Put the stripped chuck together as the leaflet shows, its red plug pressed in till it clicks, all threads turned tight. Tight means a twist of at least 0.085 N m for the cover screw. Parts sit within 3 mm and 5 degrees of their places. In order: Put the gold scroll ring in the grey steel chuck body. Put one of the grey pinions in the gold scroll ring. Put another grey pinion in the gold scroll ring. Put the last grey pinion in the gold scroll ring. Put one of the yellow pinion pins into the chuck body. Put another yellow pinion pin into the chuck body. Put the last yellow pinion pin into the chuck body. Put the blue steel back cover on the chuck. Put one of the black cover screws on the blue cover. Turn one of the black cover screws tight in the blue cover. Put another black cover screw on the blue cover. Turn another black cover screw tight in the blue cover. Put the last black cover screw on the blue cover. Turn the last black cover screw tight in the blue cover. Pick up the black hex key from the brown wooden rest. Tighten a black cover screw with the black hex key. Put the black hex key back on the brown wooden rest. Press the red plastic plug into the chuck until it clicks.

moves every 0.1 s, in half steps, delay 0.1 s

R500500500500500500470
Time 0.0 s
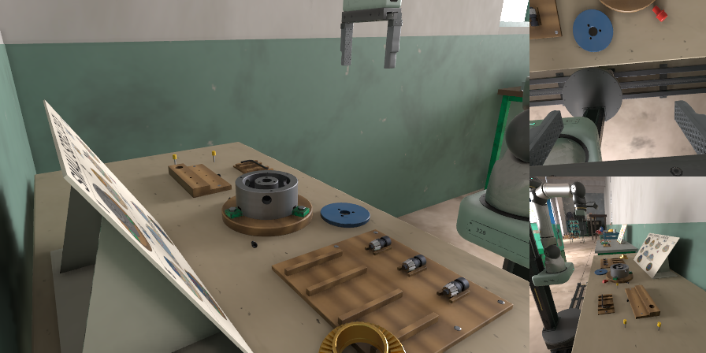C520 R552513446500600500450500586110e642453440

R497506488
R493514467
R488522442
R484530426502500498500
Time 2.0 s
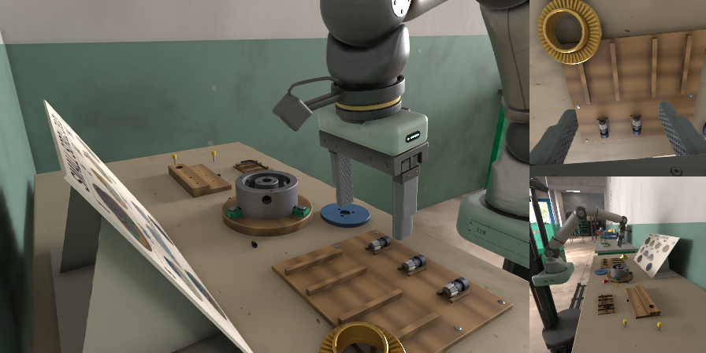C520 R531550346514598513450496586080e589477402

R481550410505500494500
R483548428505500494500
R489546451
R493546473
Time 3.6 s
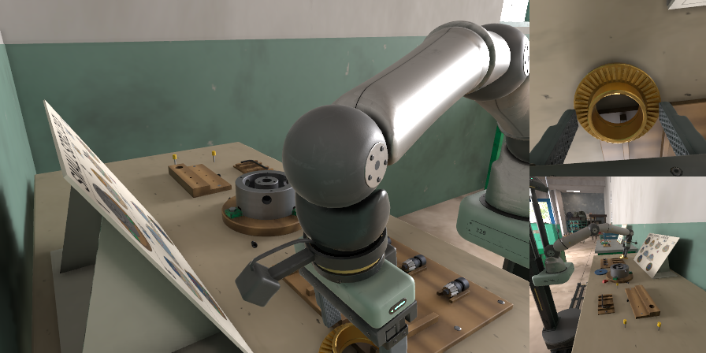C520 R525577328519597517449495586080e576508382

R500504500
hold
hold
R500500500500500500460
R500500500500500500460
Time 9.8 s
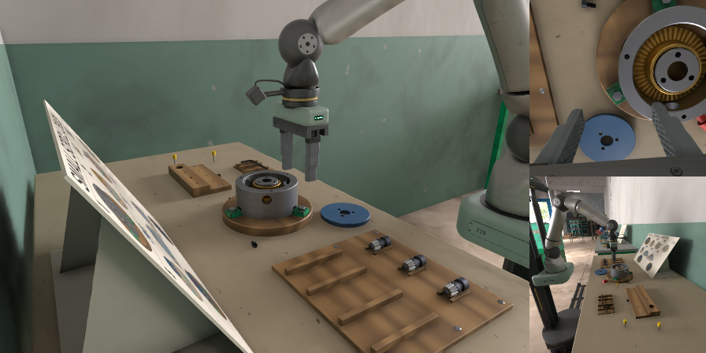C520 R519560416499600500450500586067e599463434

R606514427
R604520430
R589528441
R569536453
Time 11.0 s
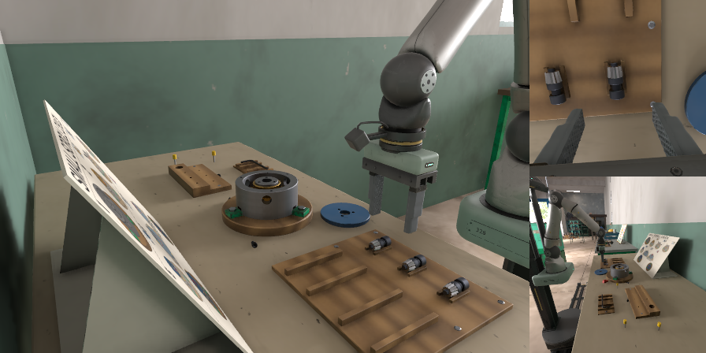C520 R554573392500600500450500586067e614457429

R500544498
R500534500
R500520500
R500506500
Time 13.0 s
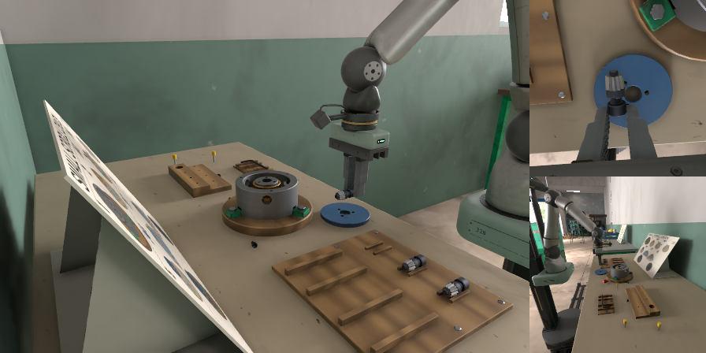C520 R542571423499600499450500586017e614457436

R452500596500500502500
R450500573
R449502549
R456502520e466516515
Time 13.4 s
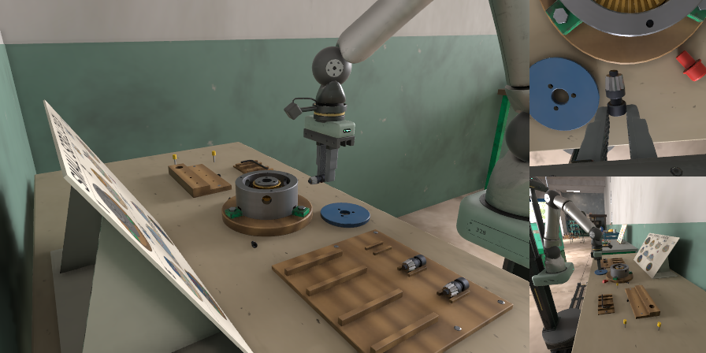C520 R533571441499600499450500586017e607459441

R466500498
R481498494
hold
hold
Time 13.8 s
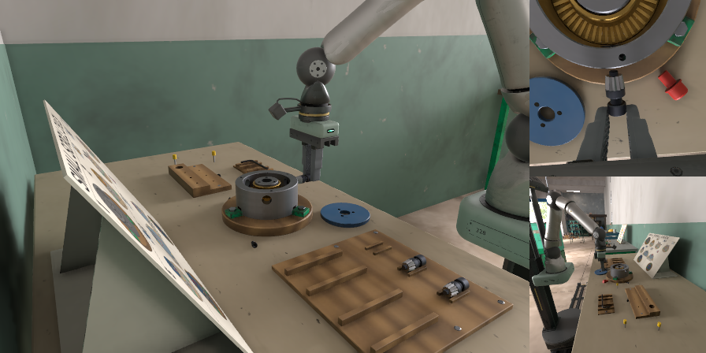C520 R525571443498600499450500586017e601462443

hold
R498500498
R496500496
R493500493498500502500
R491500493
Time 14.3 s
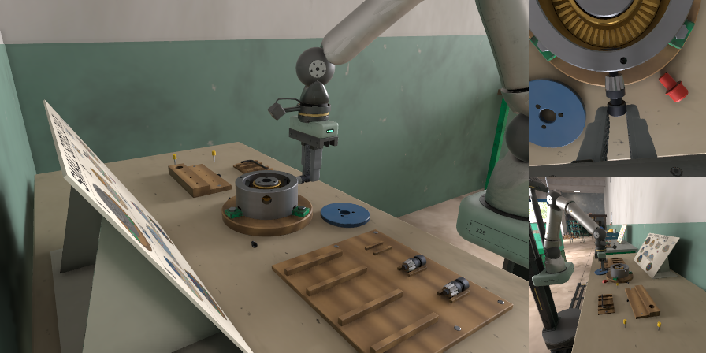C520 R525571442498600499450500586017e601462442

R490500495500500500500
R492500495
R494500499
hold
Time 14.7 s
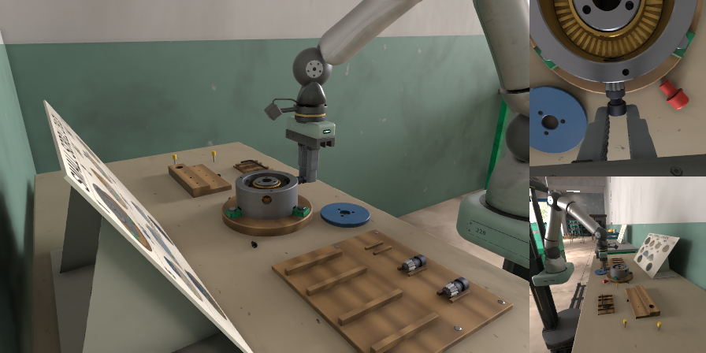C520 R523571441498600499450500586017e600463442

R500500500
hold
R498500498
R488500495
R479500488
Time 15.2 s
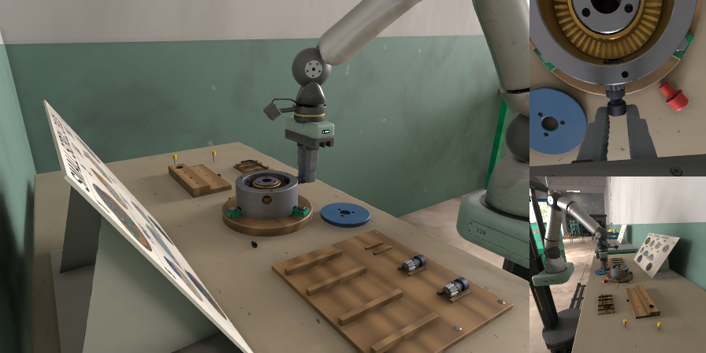C520 R522571440498600499450500586017e599463442

R473500485
R473498485
R485500490
R494500495
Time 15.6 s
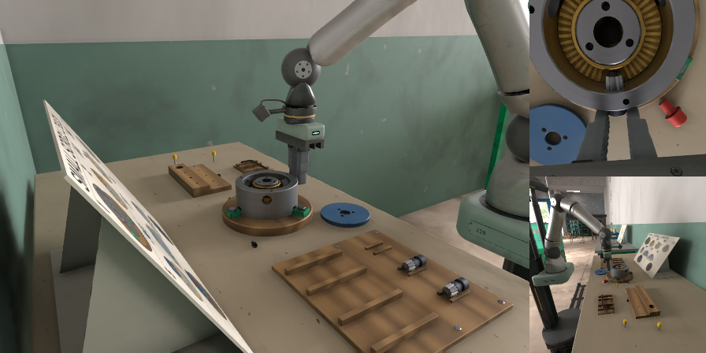C520 R517571438498600499450500586017e595465441

hold
hold
R500500500500500500517
hold
hold
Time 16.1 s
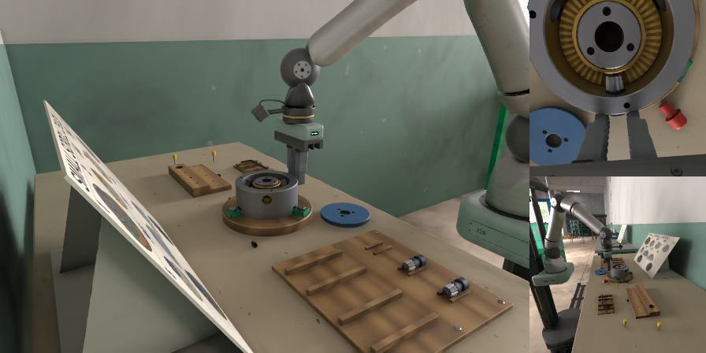C520 R517571437498600499450500586028e595465441

hold
R500488500
R502466500
R514452481
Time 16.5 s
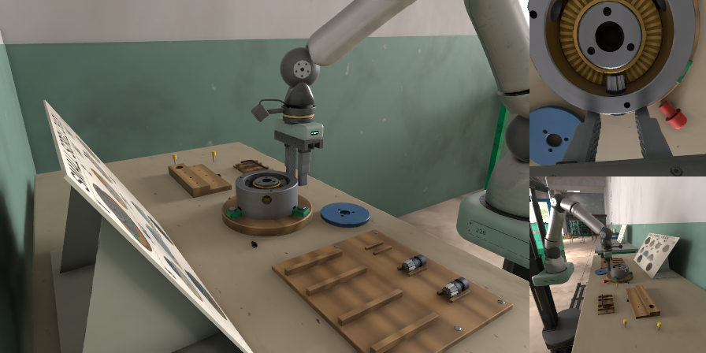C520 R517570437498600499450500586034e595465441

R535454453
R554466425500502498500
R568482408
R575494401
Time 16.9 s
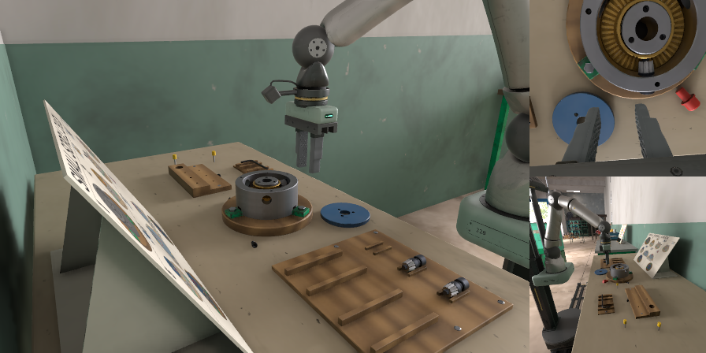C520 R524561428498600499450500587034e604460438

R575500399500502498500
R575504397
R575508397
R575510401
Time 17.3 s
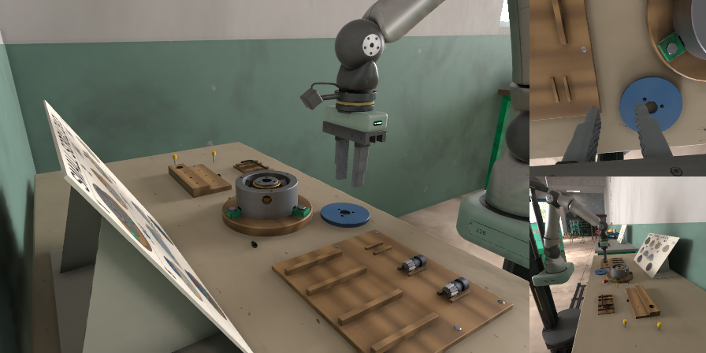C520 R538560409499600499451500587034e615457433

R570516403500502498500
R566522410
R556528425
R540536448
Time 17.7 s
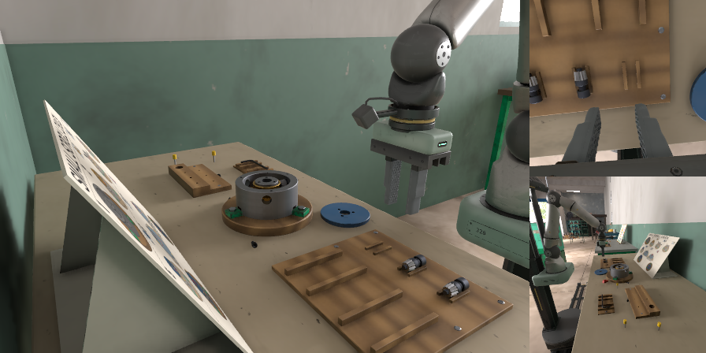C520 R556564384499600500452500588034e619456428

R521542470
R507534489
R502516498
hold
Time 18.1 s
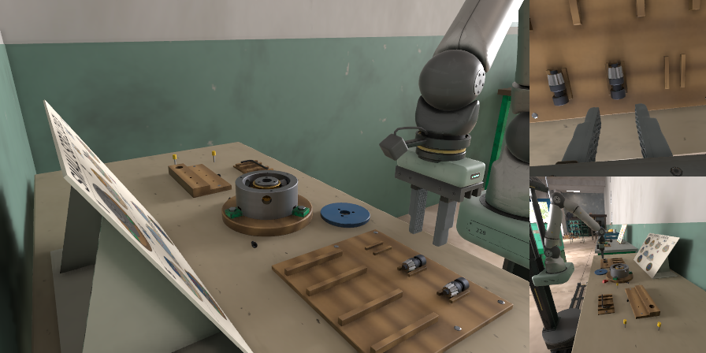C520 R562572377500600500452500588034e615457425

hold
hold
R500522502502498500500
R500542502502496500500
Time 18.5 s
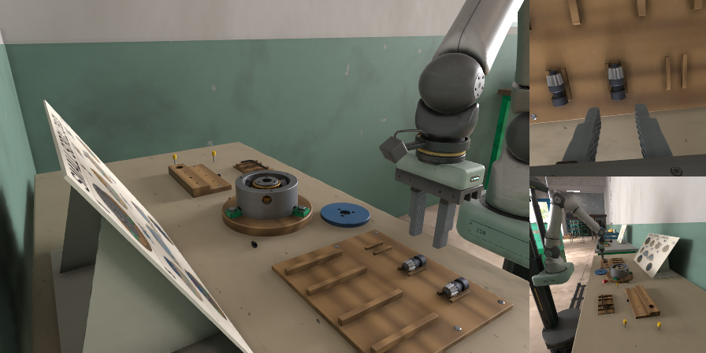C520 R562573377500600500452500588034e615458425

R500546502500496498500
R502534502
R500520500
hold
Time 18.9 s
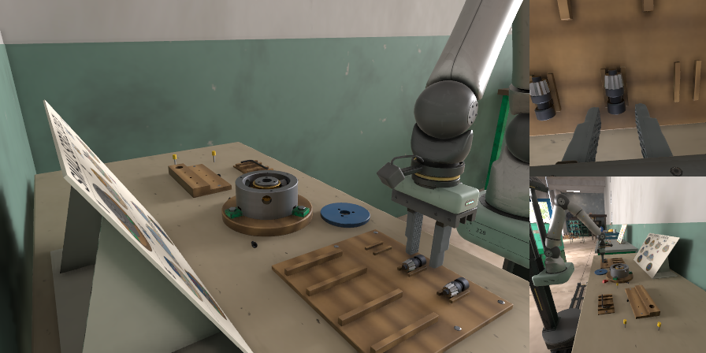C520 R562582377501600500450500587034e610460422

hold
hold
R500500500500500500466
hold
hold
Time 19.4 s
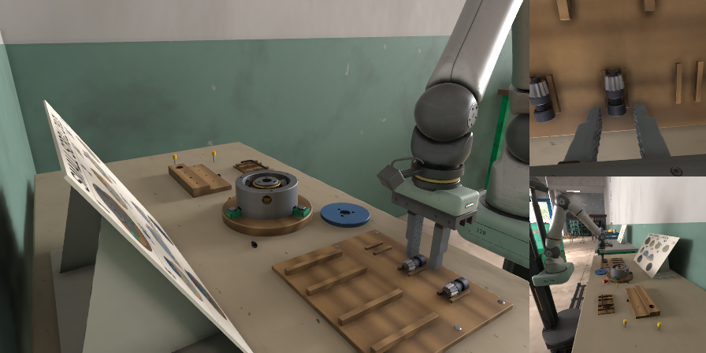C520 R562582377500600500450500587017e609460422

hold
R498488500500502500500
R496468502500504500500
R483458504500520500500
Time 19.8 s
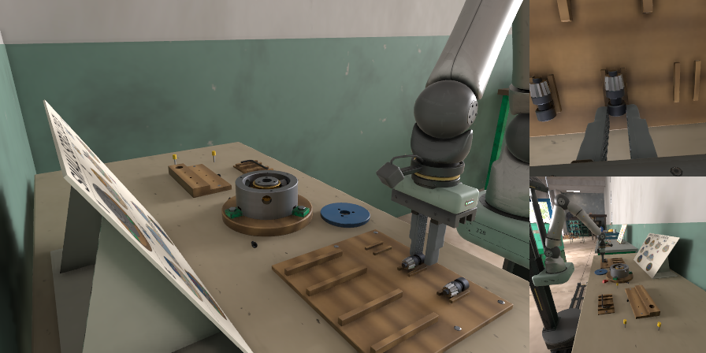C520 R562580377500600500451500587017e610460422

R465462506500546500500
R445472510500568500500
R426480514502580500500
R412488519502584500500
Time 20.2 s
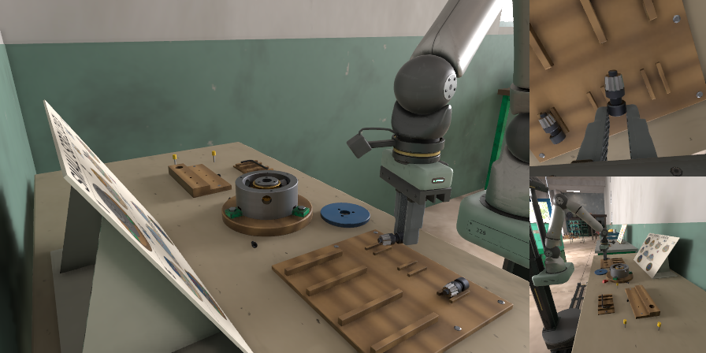C520 R553572379500600500488500599017e611459423

R405494520500584502500
R401496524500584502500e447526488
R397496524502582502500
R399500526502582502500
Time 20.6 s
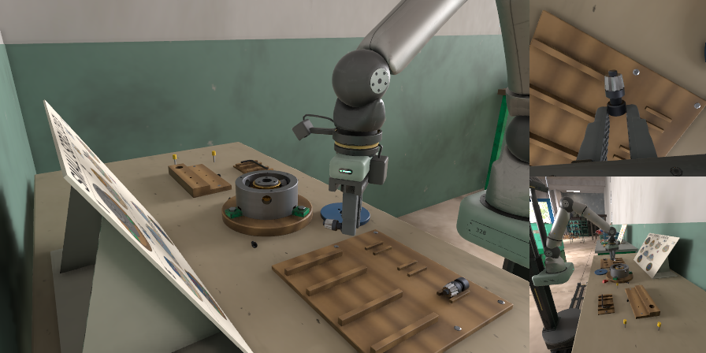C520 R531571384501600501551499586017e601464420

R405500526500582502500
R411500529500582502500
R420502532500580502500
R436502532502572502500
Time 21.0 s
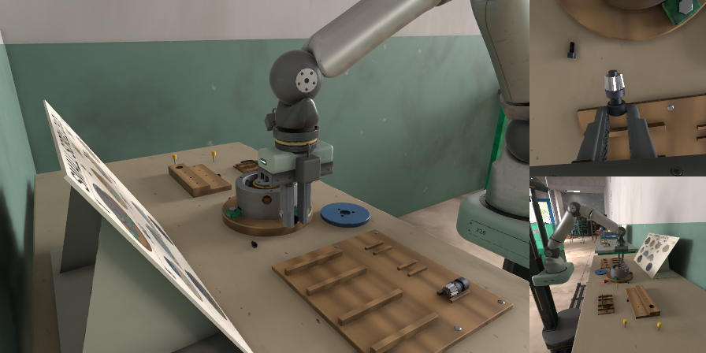C520 R510571390501600501592499539017e589472415

R452500535502560502500
R468500535500542502500
R484498537500520502500
R495500528500506500500
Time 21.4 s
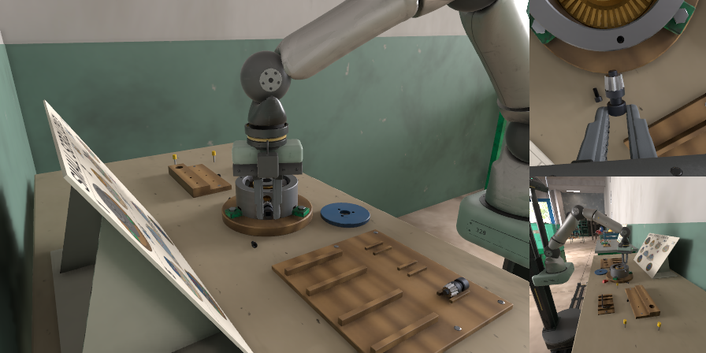C520 R501571398500600501600500501017e583477414

hold
hold
hold
hold
R502500502
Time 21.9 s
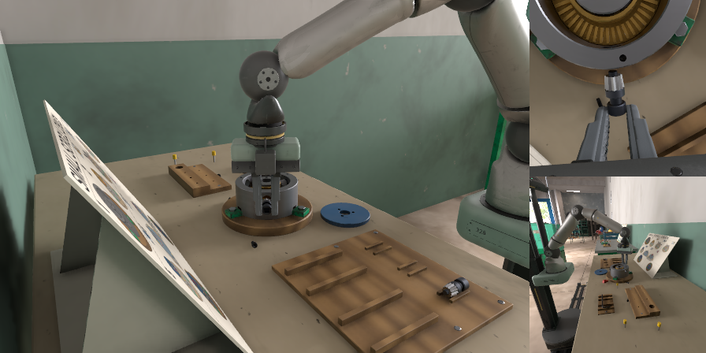C520 R501571400500600501600500500017e582477415

R502500504
R501500510
R501500514
R501498512
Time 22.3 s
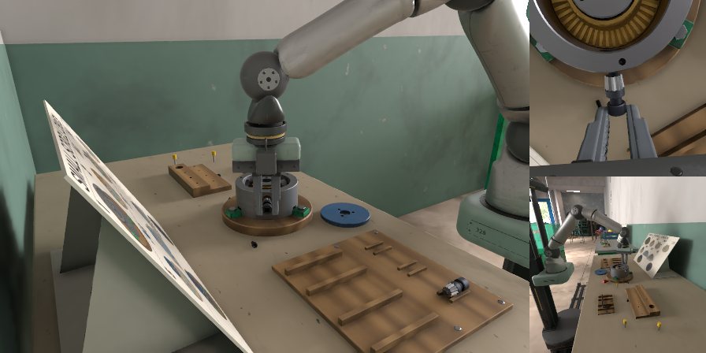C520 R501571401500600501600500500017e583477415

R499498508
R500498504502500500500
R500500502
hold
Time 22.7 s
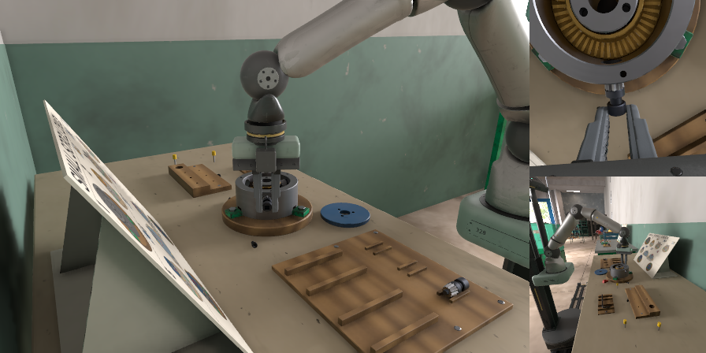C520 R501571403500600502600500500017e583477416

hold
R501498514
R499498526
R499500532
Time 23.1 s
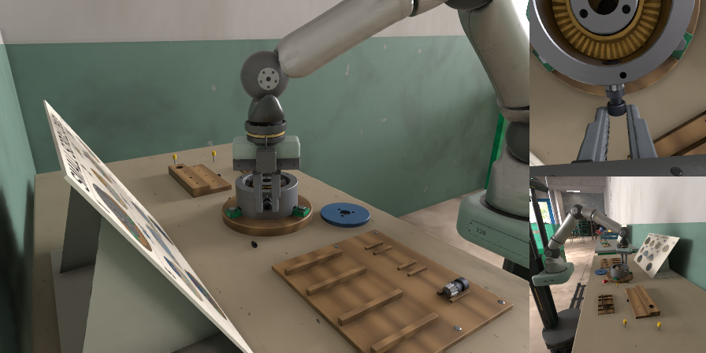C520 R501571404500600502600500500017e583476416

R501500528
R502500518
hold
R500500502
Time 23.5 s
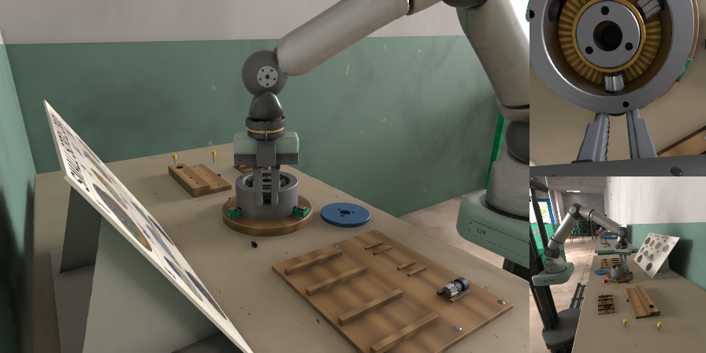C520 R501571410500600502600500500017e583476419

hold
R500500500500500500517
hold
R500500500
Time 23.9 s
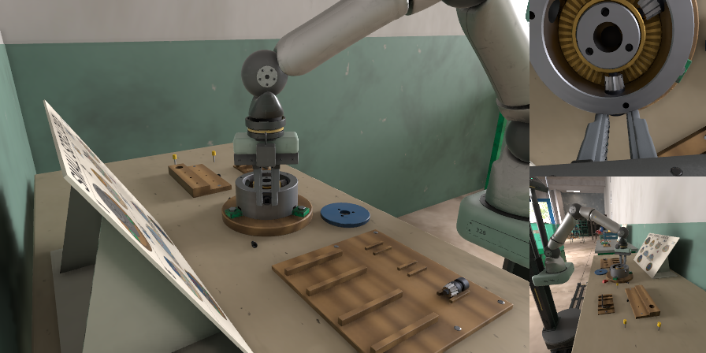C520 R501571410500600502600500500017e583476419

hold
R500496500
R500478500
R504460496500496500500
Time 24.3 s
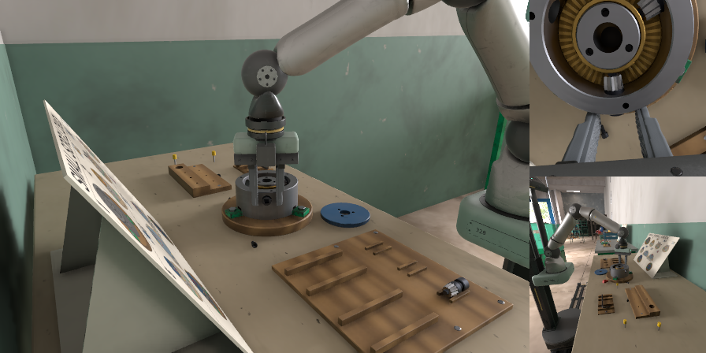C520 R501571410500600502600500500034e583476419

R522458484500476500500
R541464472500454500500
R561474458500436498500
R576484448498426498500
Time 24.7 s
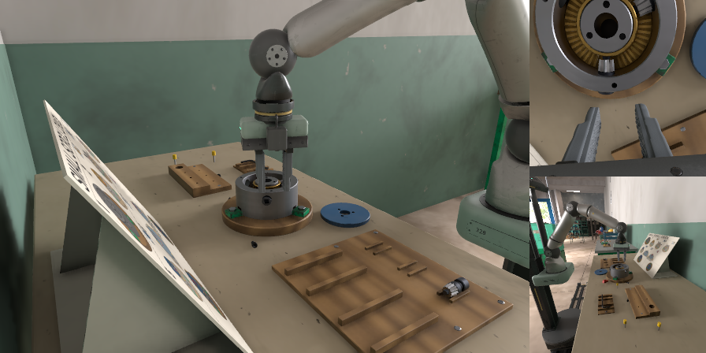C520 R506562407499600502598500518034e589471420

R587492441498424498500
R591496439500428498500
R591500435500432498500
R593502435500434498500
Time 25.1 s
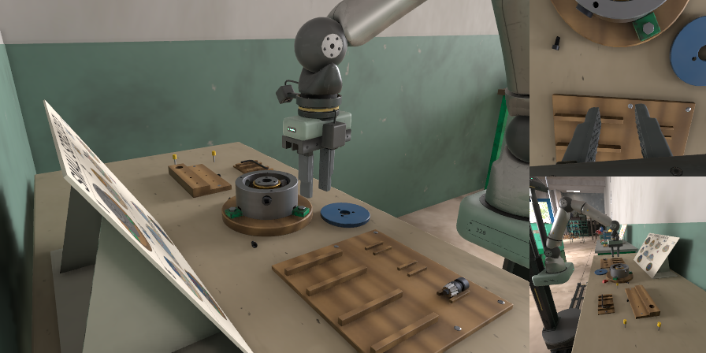C520 R524560394500600501573499568034e601463421

R595506435500436500500
R593508435498436500500
R591508435498432498500
R589510437500430498500
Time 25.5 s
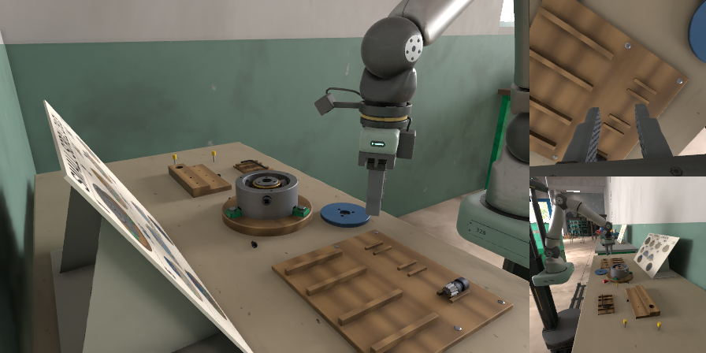C520 R545561380499600501531500595034e612459422

R584516442500430498500
R578520448500430498500
R561524456498436500500
R548526467498448500500
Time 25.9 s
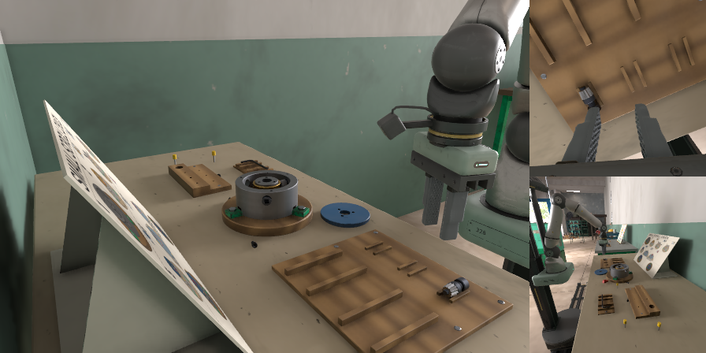C520 R564565367500600501477499597034e618457421

R528534481500466500500
R515538490500484498500
R504524496
R500506500500500500500
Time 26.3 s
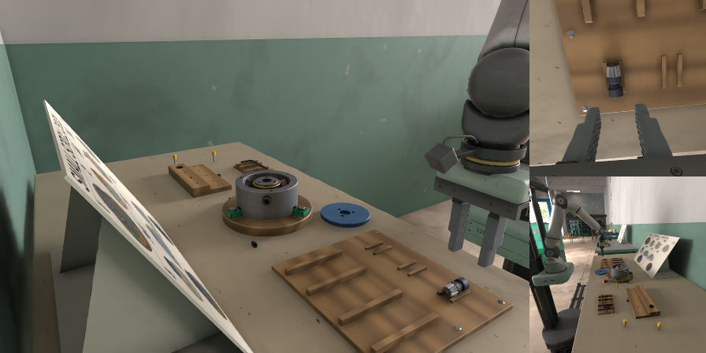C520 R571572362500600500451500587034e616458418

hold
R500500500
R500504500
R500522500e484506498
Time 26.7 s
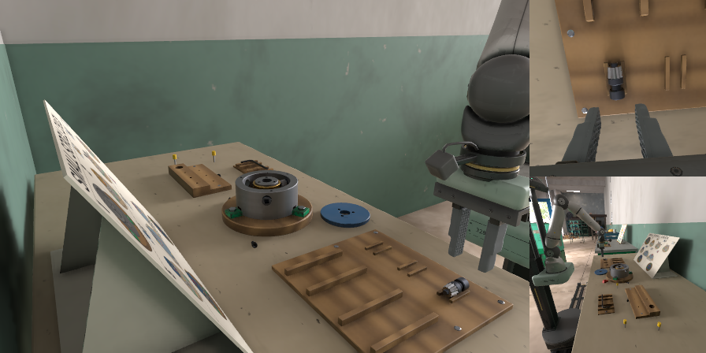C520 R571573362500600500450500587034e616459418

R500540502500498500500
R500542500
R500534498
R500520500
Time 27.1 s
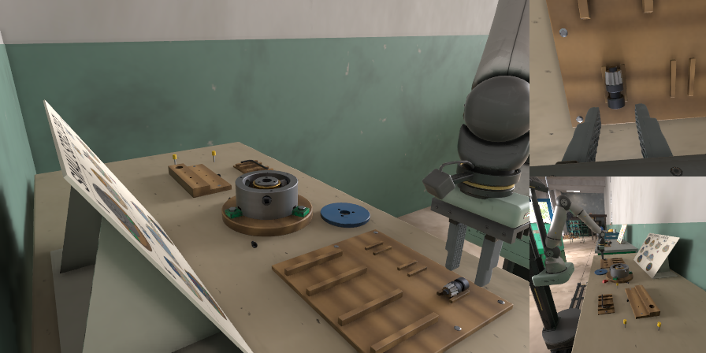C520 R571579362500600500450500586034e612461416

hold
hold
hold
R500500500500500500466
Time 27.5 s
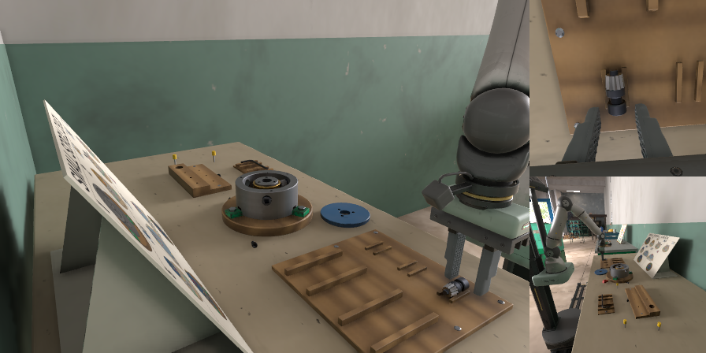C520 R571582362500600500450500586034e610461415

hold
hold
hold
R500496500
R498478502
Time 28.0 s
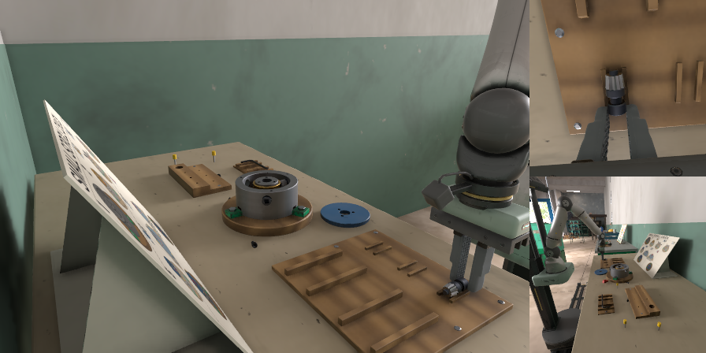C520 R571582362500600500450500586017e610461415

R493456505500496500500
R480438516500484500500
R465426529500474500500
R449420543498462500500
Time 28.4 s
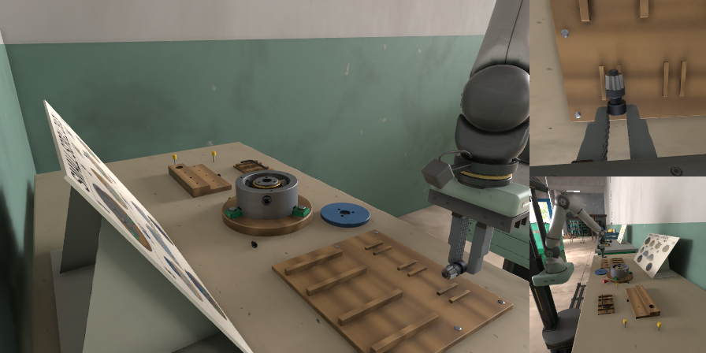C520 R569573364500600500445500584017e614459419

R438418552500454500500
R430424557500452500500
R425430563500452500500
R421438568500452500500
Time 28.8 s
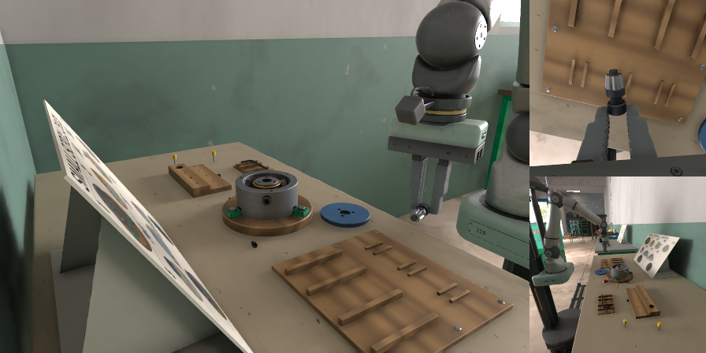C520 R556556375500600500421500562017e618457427

R416446570500454500500
R412456571502454500500
R412466573502454500500
R410476575500456500500
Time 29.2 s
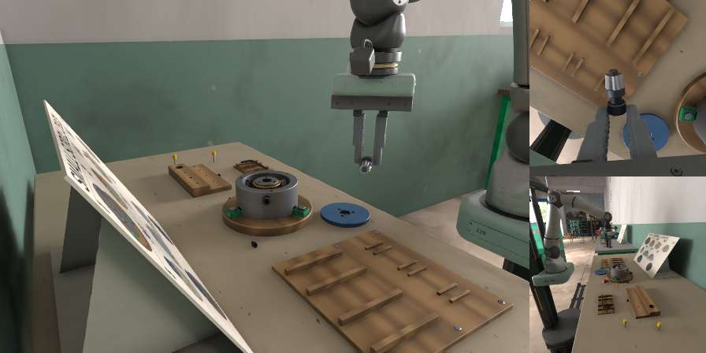C520 R538543390501600500405501530017e613457431

R408484577500456500500
R407496579500456502500
R408506577500456502500
R408516577500456500500
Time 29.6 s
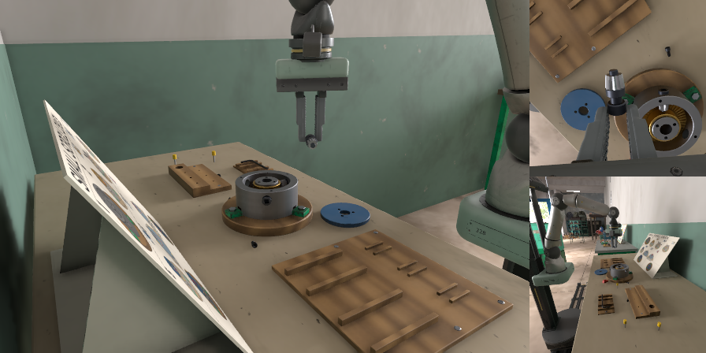C520 R517540407501600500400501497017e601462434

R410526575500454500500
R412536575500454502500
R416544572498452502500
R419556568498450502500
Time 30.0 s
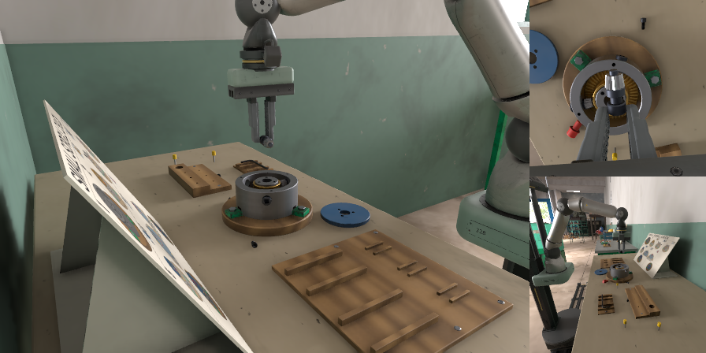C520 R497545424501600500407501463017e584472440

R423564566500450502500
R434566557500450502500
R445566547500450500500
R460564536500456500500
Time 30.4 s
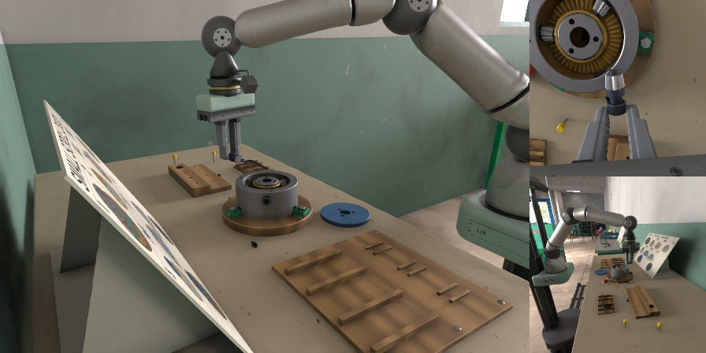C520 R482556437501600499425500434017e569487448

R475558524500466502500
R497536508500480502500
R513518495500490500500
R513506493500496500500
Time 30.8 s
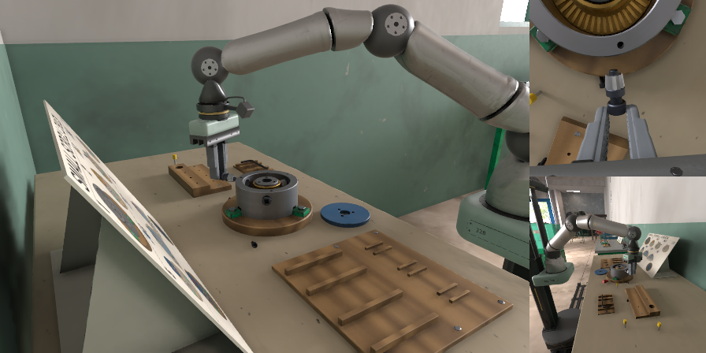C520 R475570444501600499448500414017e563496451

R506502497
hold
hold
hold
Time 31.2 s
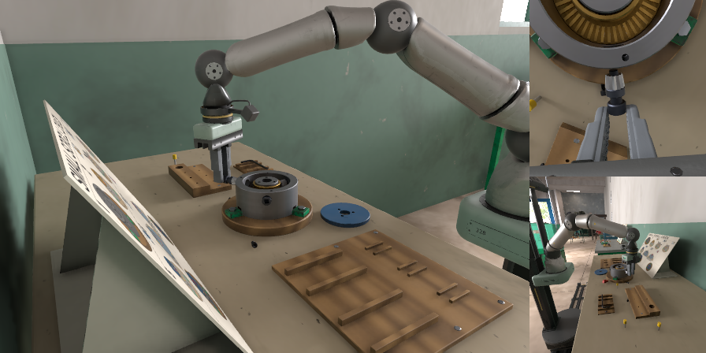C520 R476571443501600499450500414017e564494451

R500498498
R500498496500498500500
hold
R507500495
R511500493
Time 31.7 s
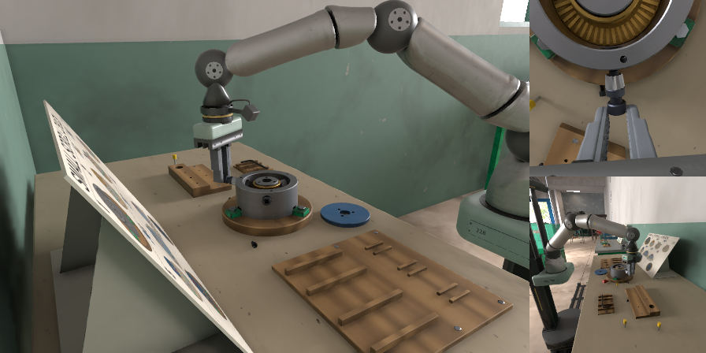C520 R476571442501600499450500413017e564494451

R511500493
R508500497
R504500498
hold
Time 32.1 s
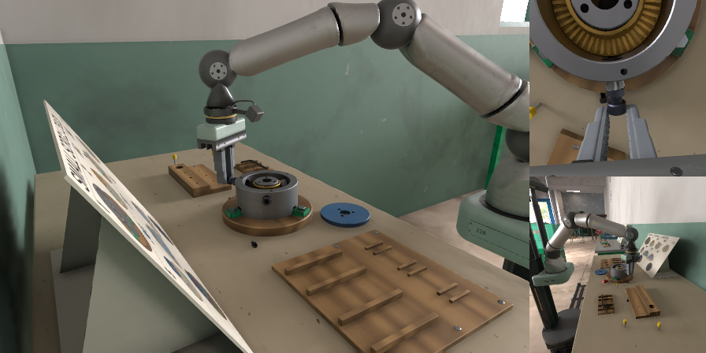C520 R479571441501600499451500413017e566492451

hold
R513500493
R524500486
R528498483
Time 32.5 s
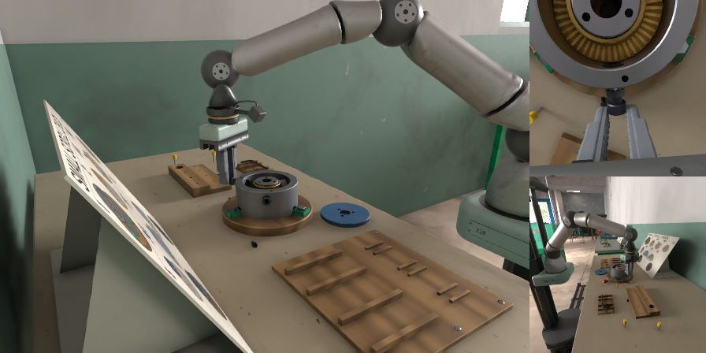C520 R480571440501600499450500413017e566491451

R526500485
R515498491
hold
hold
